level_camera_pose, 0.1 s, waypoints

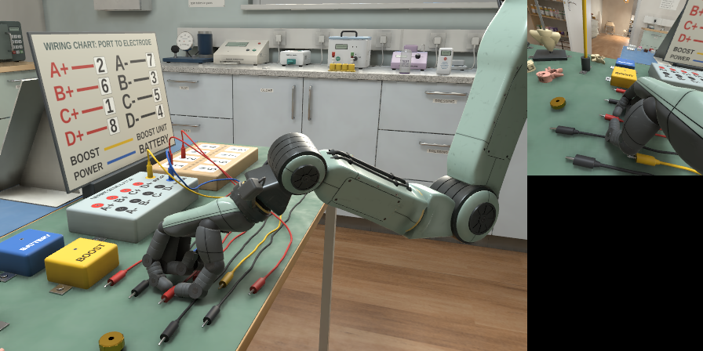R -130 366 573, -27 89 -38, -88 -7 46, 0, tips 24 41 128, 25 65 131, 8 52 82, -13 49 73. Base. Camera 1084, 0 30 95, 100 -1 0
R468592393473589462412493546000t500500500i500500500m500500500r500500500 B500500500

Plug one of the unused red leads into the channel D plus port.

R468588394473589463412493547000t500510496i502491495m500501496r500502495
